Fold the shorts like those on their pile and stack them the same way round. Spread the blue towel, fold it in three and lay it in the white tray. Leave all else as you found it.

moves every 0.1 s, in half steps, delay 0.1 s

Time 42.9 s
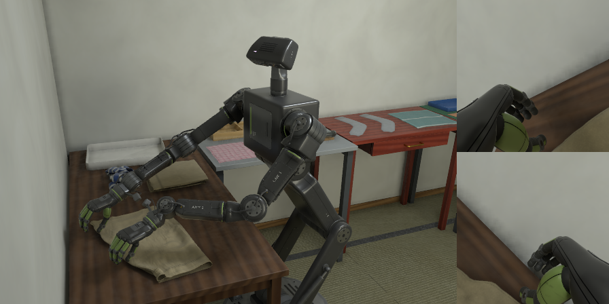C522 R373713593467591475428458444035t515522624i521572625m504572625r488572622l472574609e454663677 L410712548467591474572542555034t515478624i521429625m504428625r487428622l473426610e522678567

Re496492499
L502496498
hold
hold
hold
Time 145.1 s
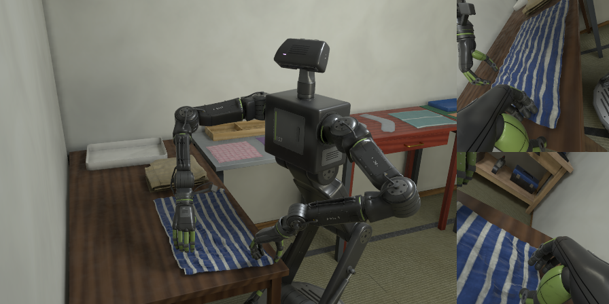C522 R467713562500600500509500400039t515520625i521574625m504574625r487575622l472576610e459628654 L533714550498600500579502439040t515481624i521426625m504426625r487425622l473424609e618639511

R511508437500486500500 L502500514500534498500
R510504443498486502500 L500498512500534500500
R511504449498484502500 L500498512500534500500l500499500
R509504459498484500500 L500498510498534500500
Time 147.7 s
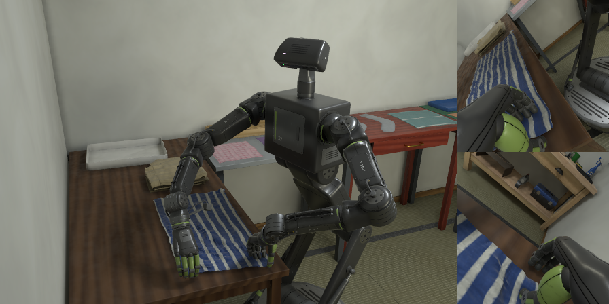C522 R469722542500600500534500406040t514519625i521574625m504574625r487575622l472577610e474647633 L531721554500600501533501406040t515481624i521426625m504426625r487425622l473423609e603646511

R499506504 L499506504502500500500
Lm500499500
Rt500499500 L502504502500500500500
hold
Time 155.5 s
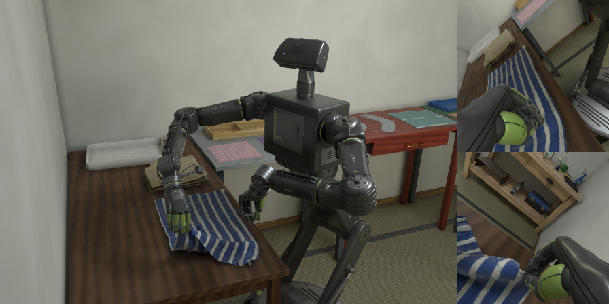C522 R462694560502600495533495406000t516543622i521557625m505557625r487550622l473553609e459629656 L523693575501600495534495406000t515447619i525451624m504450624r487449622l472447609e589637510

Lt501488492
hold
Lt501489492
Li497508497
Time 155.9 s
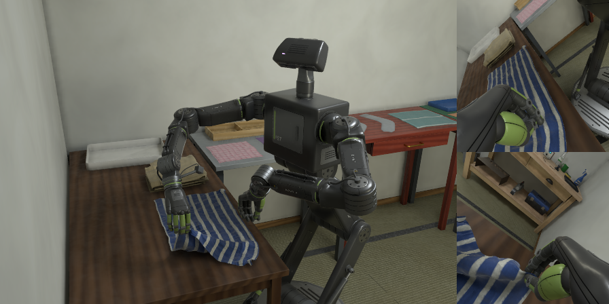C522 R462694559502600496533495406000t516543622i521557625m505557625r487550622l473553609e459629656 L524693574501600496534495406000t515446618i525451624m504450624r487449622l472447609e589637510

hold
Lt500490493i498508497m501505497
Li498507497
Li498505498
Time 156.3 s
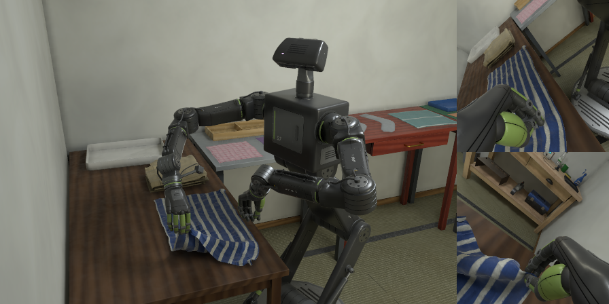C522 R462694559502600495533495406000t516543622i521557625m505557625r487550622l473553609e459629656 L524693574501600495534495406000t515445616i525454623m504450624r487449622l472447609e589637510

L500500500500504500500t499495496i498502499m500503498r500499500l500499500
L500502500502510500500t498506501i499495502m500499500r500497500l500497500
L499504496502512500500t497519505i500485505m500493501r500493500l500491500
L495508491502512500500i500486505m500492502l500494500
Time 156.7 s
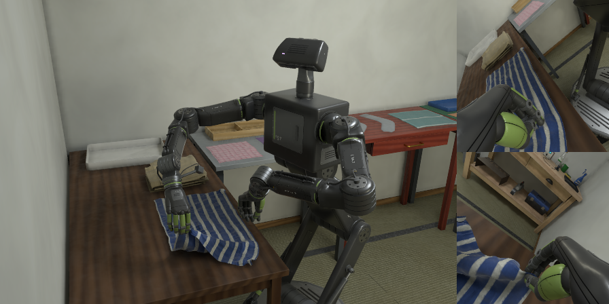C522 R462694559501600495533495406000t516543622i521557625m505557625r487550622l473553609e459629656 L524694574501600496529496404000t515447616i525451625m504450624r487447622l472445609e589637510

L494514489502512500500t497523505i501487503m500487502r500490500l500494500
L493518484502512500500t498511503i500494501m500495501r500497500
L491520482502514500500t500512502i500492499m500492500r500492500l501492500
L491522482502514500500t501503502i498496499m500499500r500499500l500497500
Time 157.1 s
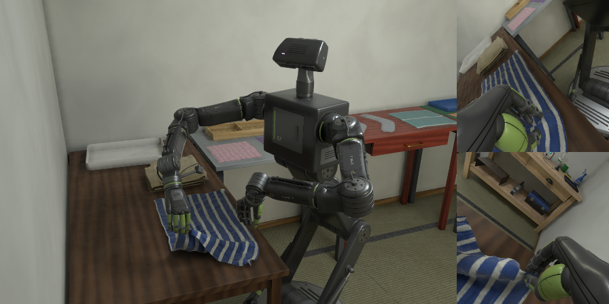C522 R462694559501600495533495406000t516543622i521557625m505557625r487550622l473553609e459629656 L522697570501600498520498402016t512469621i525437629m504439625r487438622l472437609e588639511

L489524480502512500500t501508502i498491499m500492500r500492500l500491500
L489526480502512500500t501501501i498498499m500498500r500498500l500497500
L491526482502512502500t501508501i498493499m500491500r500491500l500492500
L491526482502512502500t501501501i499500499m500498500r500498500l500499500
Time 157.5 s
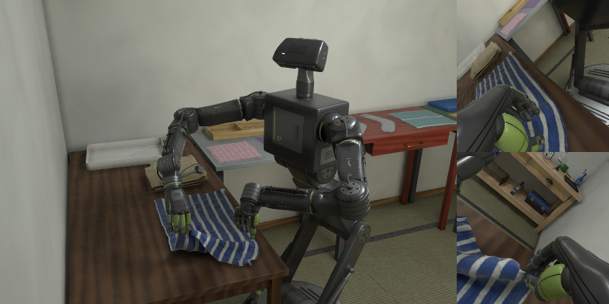C522 R462694559502600495533495406000t516543622i521557625m505557625r487550622l473553609e459629656 L519703566501600500510500401029t513475623i523430627m504432625r487432622l472429609e586642512

L491526482500512500500t501508500i499493499m500492500r500492500l500492500
L491528482500514500500t501501501i499500499m500499500r500499500l500498500
L493526484502514500500t501508500i499492499m500492500r500492500l500492500
L494526489502512500500
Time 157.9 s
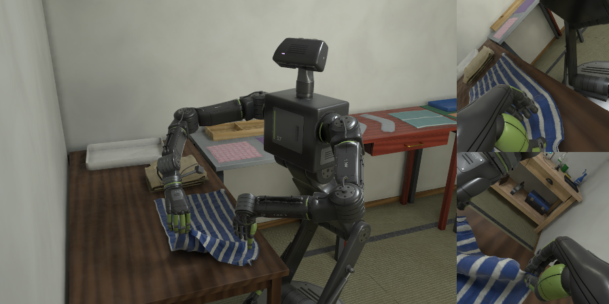C522 R462694559501600495533495406000t516543622i521557625m505557625r487550622l473553609e459629656 L517709562500600501501501400040t514481624i521426626m504426626r487426622l472423610e583645514

L495526491502510500500e483508507
L497526491500508500500
L497528493498508502500
L499532496498508500500
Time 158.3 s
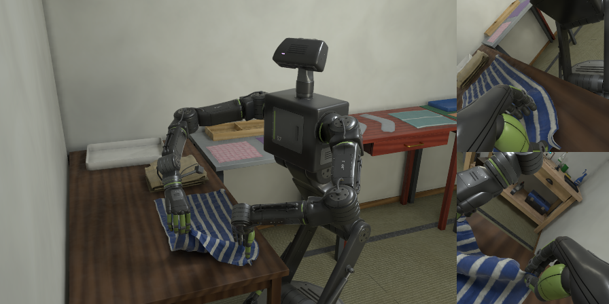C522 R462694559502600495533495406000t516543622i521557625m505557625r487550622l473553609e459629656 L516715559500600502493502400051t515486624i521420625m504420626r487420622l472418610e580647515

L499530496500506500500
L499528496500506500500
L499522496500506500500
L498514498500506500500
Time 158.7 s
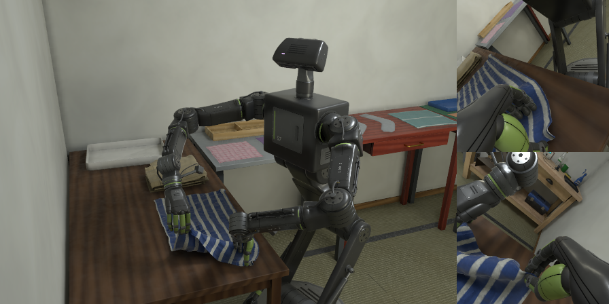C522 R462694559501600495533495406000t516543622i521557625m505557625r487550622l473553609e459629656 L516722558501600502488502401052t515487624i521420625m504420626r487420622l472418610e578651517

L500506502500506502500
hold
L502506500500500500500
Lt498500501m500499500
Lt498498501i500502500m500501500r500501500
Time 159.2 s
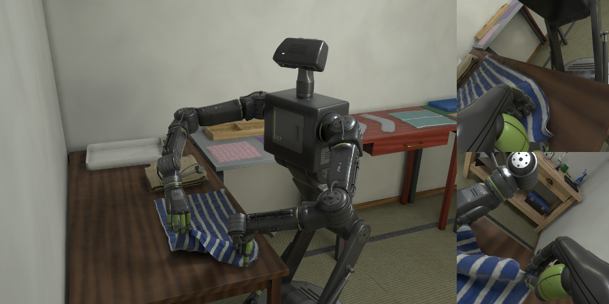C522 R462694559501600495533495406000t516543622i521557625m505557625r487550622l473553609e459629656 L515723558500600501485501401051t517486624i521420625m504420625r487420622l472418610e576651518

L502506502t498495500i500503500r500506500l500506499
Lt499488498i500506499m500504499
L503506505t500478496i500510499m500506499
Lt501471493i500514498m500508499r500503500l500502500
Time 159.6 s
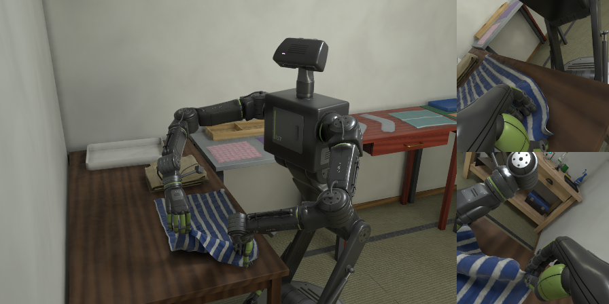C522 R462694559501600495533495406000t516543622i521557625m505557625r487550622l473553609e459629656 L515723557500600501485501401043t516482624i521424625m504423625r487425622l472424609e576651518

L505504507t501477494i500513498m500508499r500504500l500504500
L504504503t500492498m500507499r500507500l500507500
Lt499503502i500503500m500505500r500507500l500507500
Lt499508504i500499501m500502501r500506500l500506500
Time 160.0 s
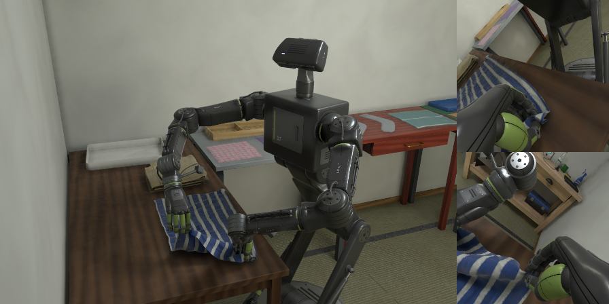C522 R462694559502600495533495406000t516543622i521557625m505557625r487550622l473553609e459629656 L515723559500600502485502401007t517457619i521437623m504433623r487431622l472429609e576652518

Lt499508503
L502502500t499509502i500496501m500498501r500499500l500499500
Lt499512503i500492502m500496502r500494500l500494500
Lt499513503i500491502m500494502r500492500l500492500
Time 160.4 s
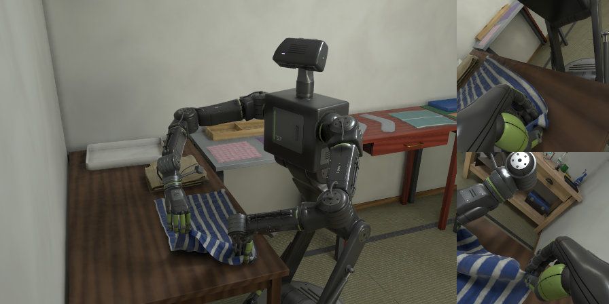C522 R462694559501600495533495406000t516543622i521557625m505557625r487550622l473553609e459629656 L515723559500600502485502401016t516466622i521436624m504433624r487434622l472432609e576652518

Lt499513502i500492501m500494501
Lt499513502i500494501m500495501
Lt499513501m500496500
Lt499512501i500497500
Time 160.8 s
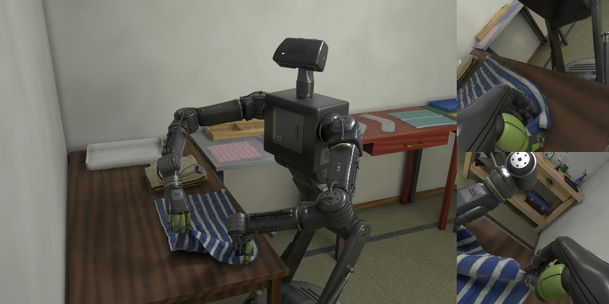C522 R462694559501600495533495406000t516543622i521557625m505557625r487550622l473553609e459629656 L515723559500600502485502401031t515474624i521427625m504428625r487427622l472425609e576652518

L504506501t500503501i501500500m499500500r500506500l500505500
Lt500493500i500504500m500503500
L504506501t501485498i500508499m500505499
L504506503t502477493i499512497m501507498
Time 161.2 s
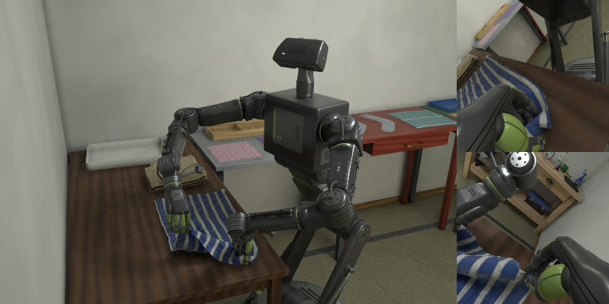C522 R462694559502600495533495406000t516543622i521557625m505557625r487550622l473553609e459629656 L515723559500600501485501401032t515476624i521429625m504428625r487432622l472430609e576652518

Lt503474491i499513496m500507498r500501500l500502500
Lt501491498i500505499m500504500r500502500l500503500
Lt499501502r500503500l500503500
L504502503t499503502i500501501m500501501r500504500l501504500
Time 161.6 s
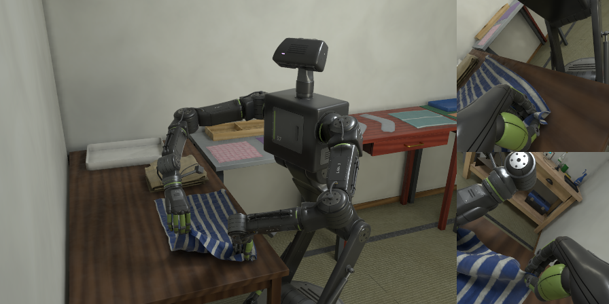C522 R462694559502600495533495406000t516543622i521557625m505557625r487550622l473553609e459629656 L515723559500600502485502401002t517454619i521439623m504435623r487434622l472432609e576652518

L504502503498500500500t500501501i500502501m500502501r500504500
L504502503t500501501l500503500
Lt500496499i500503500m500502500r500503500l500503500
Lt500496499m500502500
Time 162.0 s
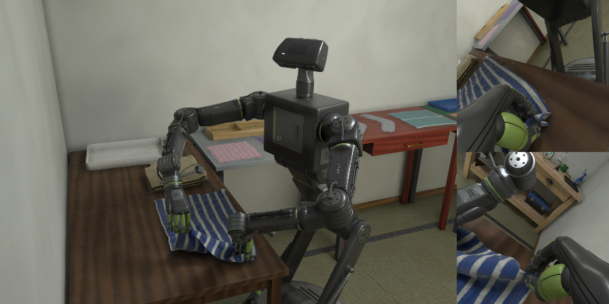C522 R462694559501600495533495406000t516543622i521557625m505557625r487550622l473553609e459629656 L515723559500600501485501401002t516457621i521441624m504438624r487439622l472437609e576652518

L504504503t501491497i500505499m500504500r500502500l500502500
Lt501489496i500507498m500504499r500502500l500502500
L504504503t502485494i500509497m500505499
Lt502484492i499510496r500502500l500502500
L503504505t502482492i499511496m500505498
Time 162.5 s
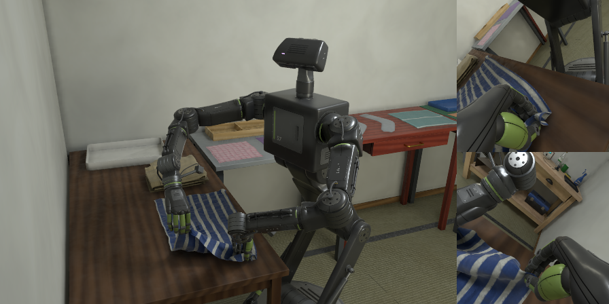C522 R462694559502600495533495406000t516543622i521557625m505557625r487550622l473553609e459629656 L515723560500600501485501401000t517455621i521441624m504441624r487442622l472440609e576652518

Lt502482491i499512496
L503504505r500501500l500501500
L503504505t502482491m501505498
L503504505i500513495r500501500l500501500
hold
Lt502481491
hold
hold
Li499514495m500505498r500501500l500501500
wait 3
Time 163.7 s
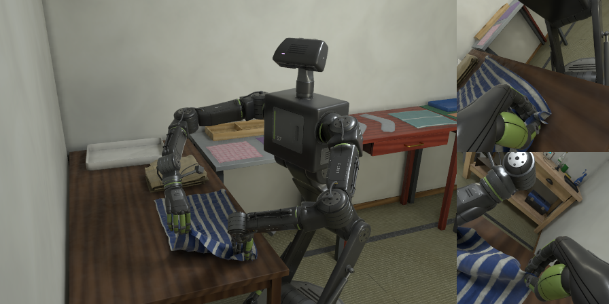C522 R462694559501600495533495406000t516543622i521557625m505557625r487550622l473553609e459629656 L516723560500600501485501401000t516455621i520441624m504442624r487445622l472443609e576652518

L505498505498494500500m500505498
L507490507498488500500
L509476508500486500500t502481491m500505498
L510462510500486502500i500515495r500501500l500501500
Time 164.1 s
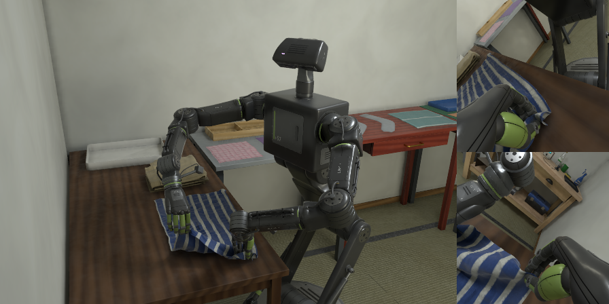C522 R462694559502600495533495406000t516543622i521557625m505557625r487550622l473553609e459629656 L516722561500600501490501400000t516454621i520440625m504443624r487445622l472443609e578652517

L512454510498486500500m500505498e521474483
L512452512500486500500i500516494e519472485
L512454512500486500500t502482491
L510456514500486500500
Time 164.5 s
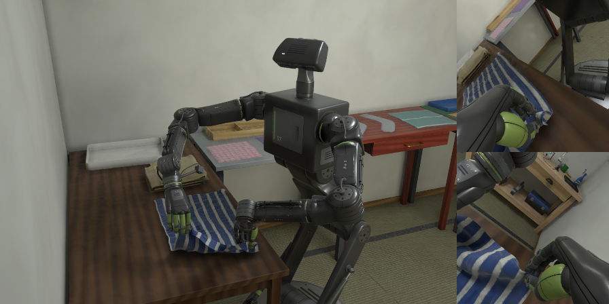C522 R462694559501600495533495406000t516543622i521557625m505557625r487550622l473553609e459629656 L519713563500600500501500400000t516453621i521440625m504444624r487446622l472444609e582647514

L507462517498486500500t502482491m501505498
L506464521496488499500
L505466527494488499500i498517494
L502466533496488499500r500501500
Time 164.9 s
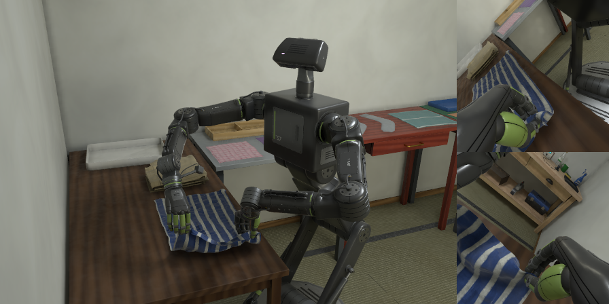C522 R462694559502600495533495406000t516543622i521557625m505557625r487550622l473553609e459629656 L520705567500600498511498401000t516453621i522440625m504444624r487446622l472444609e586643512

L502466535496488499500l500501500
L502468535496488499500t503481490
L500472535496488499500m500506498
L499476530496488499500
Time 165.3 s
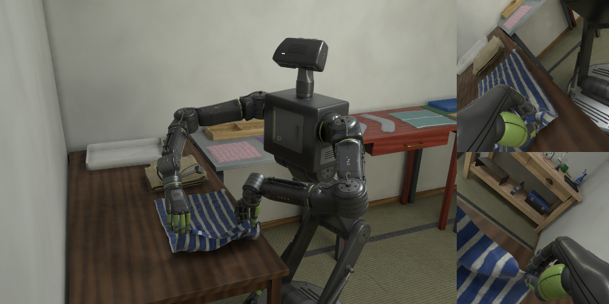C522 R462694559502600495533495406000t516543622i521557625m505557625r487550622l473553609e459629656 L520698573501600495520495402000t515453621i520440626m504444624r487447622l472445609e584640512

L500482524496488499500
L501488516496490499500i500517493
L501492508496494499500r500501500
hold
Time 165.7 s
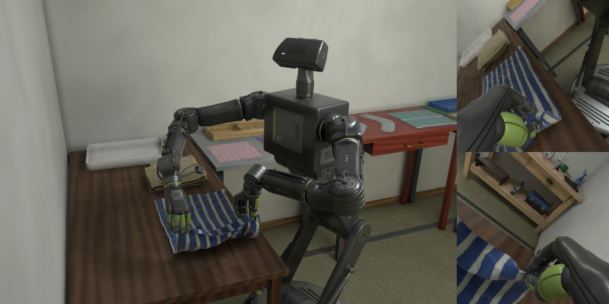C522 R462694559502600495533495406000t516543622i521557625m505557625r487550622l473553609e459629656 L520695578502600492528492404000t516453621i521441626m504444624r487447622l472445609e582639512

hold
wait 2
B499496500
B496485500
B491471500
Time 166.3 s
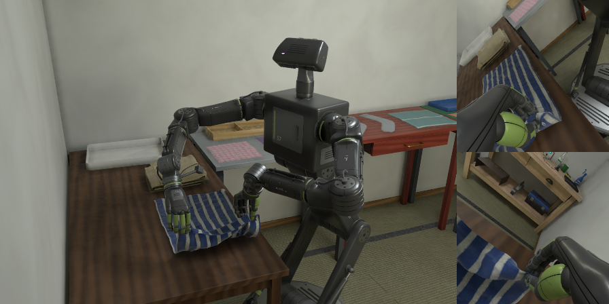C522 R462694559501600496533495406000t516543622i521557625m505557625r487550622l473553609e459629656 L520695578502600492528492404000t516453621i522441626m504444624r487448622l472445609e581639513

B487458500
B484450499
B484447499
B485450500
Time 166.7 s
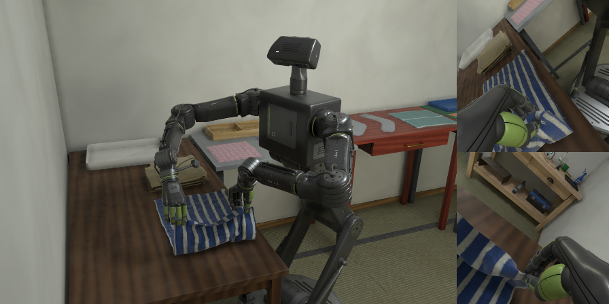C522 R457694576501600495533495406000t516543622i521557625m505557625r487550622l473553609e453629674 L514695594502600492528491404000t516453621i522441626m504444624r487448622l472445609e575639529

B488459500
B491473500
B496488500
hold
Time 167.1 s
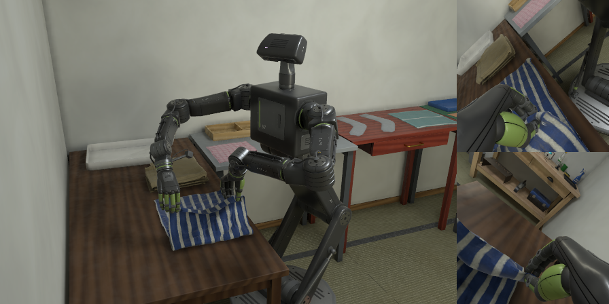C522 R450694595502600495533494406000t516543622i521557625m505557625r487550622l473553609e448629690 L508694613502600491528491404000t516453621i522441626m504444624r487448622l472445609e570639547

hold
hold
L501498508500500500500
L500496510
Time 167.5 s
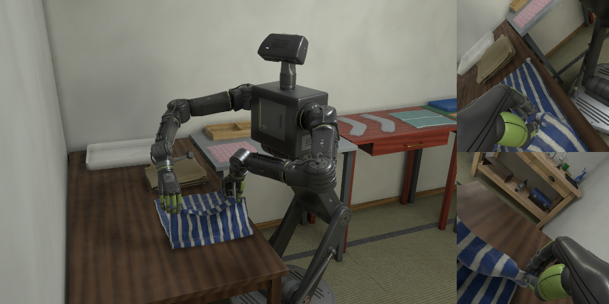C522 R451694593501600496533496406000t516543622i521557625m505557625r487550622l473553609e447629690 L509695611502600492528492404000t516453621i522441626m504444624r487448622l472445609e570639547

hold
hold
hold
hold
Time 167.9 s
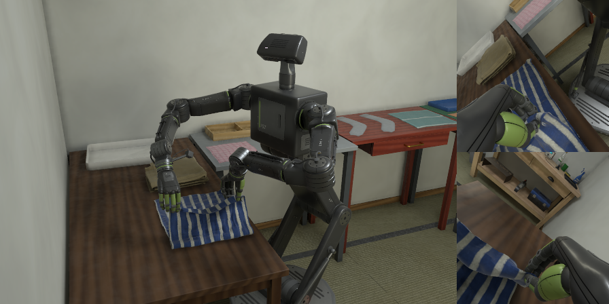C522 R450694595501600495533495406000t516543622i521557625m505557625r487550622l473553609e447629691 L508695613502600492528492404000t516453621i522441626m504444624r487448622l472445609e570639547

L502498502
hold
hold
R499500508492500499500 L501500504492500499500
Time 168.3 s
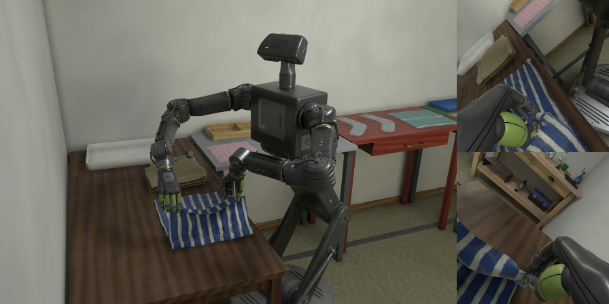C522 R450694594502600495533495406000t516543622i521557625m505557625r487550622l473553609e447629691 L508695613502600492528492404000t516453621i522441626m504444624r487448622l472445609e570639547

R496502511485500495500 L499504508485498495500
R492508521481500493500 L497510516481498493500
R491514527481500493500 L497514520479498492500
R489518531481500493500 L496518524479496494500
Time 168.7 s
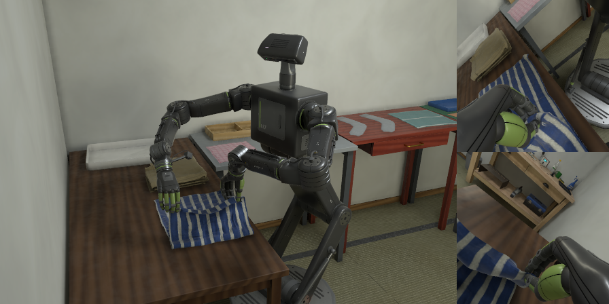C522 R450695596505599486533486407000t516543622i521557625m505557625r487550622l473553609e447634697 L508696614505598483529482406000t516453621i522441626m504444624r487448622l472445609e565638548

R488520532481500493500 L496522524479496494500
R488524532481500493500 L498524524479498494500
R488524532481500493500 L496524524479498494500
R488524532479500494500 L496524522481498495500
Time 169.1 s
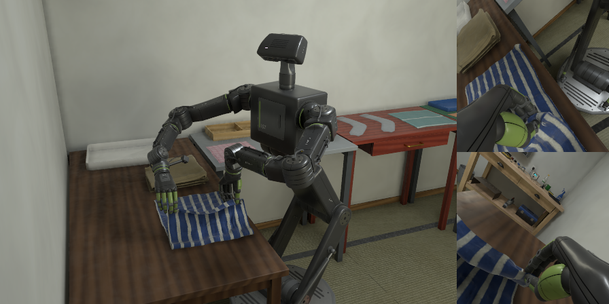C522 R447700602510596473532471410000t516543622i521557625m505557625r487550622l473553609e448644707 L507701618511594468530466411000t516453621i522441626m504444624r487448622l472445609e553639553

R491524529481500495500 L497524520481498493500
R492526525481500495500 L497524518481498493500
R492526523483500495500t502523489 L497524516481500495500
R494528521483500493500 L498524514483500495500
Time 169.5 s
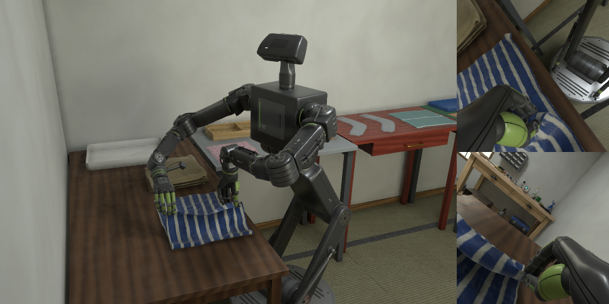C522 R445705608514590459530456415000t516543622i521557626m505557626r487550622l473553609e452655715 L506706621517588455529452417000t516453621i522441626m504444624r487448622l472445609e542640560

R497530520483500493500i499483493e523538508 L500524514483500495500
R497532518483500495500 L500526514483500495500
R495530517485500495500 L498526514483500495500
R497528516485498495500l500499500 L498524512483500495500
